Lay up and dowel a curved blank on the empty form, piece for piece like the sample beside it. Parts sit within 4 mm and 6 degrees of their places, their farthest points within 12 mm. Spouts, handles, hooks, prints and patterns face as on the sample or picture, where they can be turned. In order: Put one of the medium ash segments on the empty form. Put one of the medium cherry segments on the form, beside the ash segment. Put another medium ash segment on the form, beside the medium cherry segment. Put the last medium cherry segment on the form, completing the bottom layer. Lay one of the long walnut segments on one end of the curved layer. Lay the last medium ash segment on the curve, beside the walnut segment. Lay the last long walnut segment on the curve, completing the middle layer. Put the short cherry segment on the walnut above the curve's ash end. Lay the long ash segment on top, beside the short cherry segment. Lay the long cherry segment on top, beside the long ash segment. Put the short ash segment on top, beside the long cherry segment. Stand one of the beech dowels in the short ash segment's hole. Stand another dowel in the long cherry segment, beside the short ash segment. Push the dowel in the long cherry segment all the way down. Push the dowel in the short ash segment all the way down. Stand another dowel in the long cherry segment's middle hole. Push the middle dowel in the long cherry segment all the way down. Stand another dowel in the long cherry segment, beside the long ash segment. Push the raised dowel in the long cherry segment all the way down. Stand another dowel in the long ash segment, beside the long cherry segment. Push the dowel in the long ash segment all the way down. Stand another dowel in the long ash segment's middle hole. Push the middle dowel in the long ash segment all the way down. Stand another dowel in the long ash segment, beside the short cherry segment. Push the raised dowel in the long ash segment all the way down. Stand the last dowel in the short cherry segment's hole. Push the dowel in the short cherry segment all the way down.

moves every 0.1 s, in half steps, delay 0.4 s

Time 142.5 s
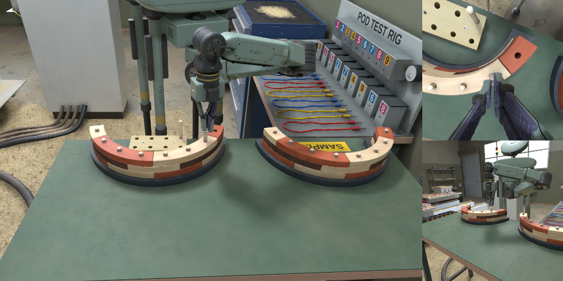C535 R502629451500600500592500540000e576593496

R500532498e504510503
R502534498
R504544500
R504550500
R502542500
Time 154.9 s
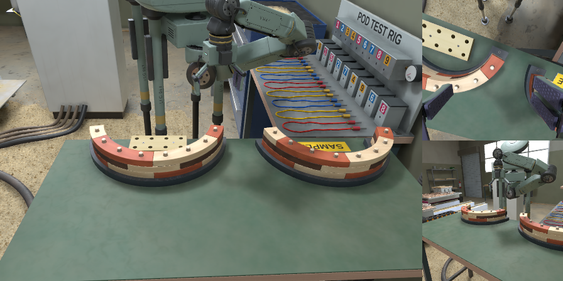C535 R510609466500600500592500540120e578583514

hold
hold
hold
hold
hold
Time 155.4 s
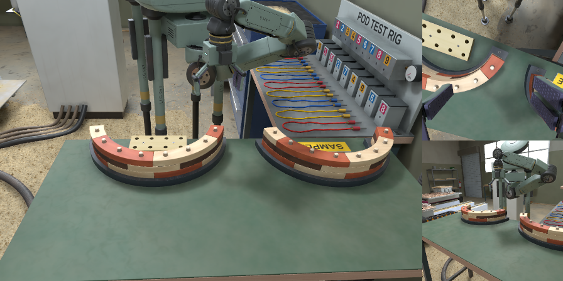C535 R510609466500600500592500540120e578583514

done
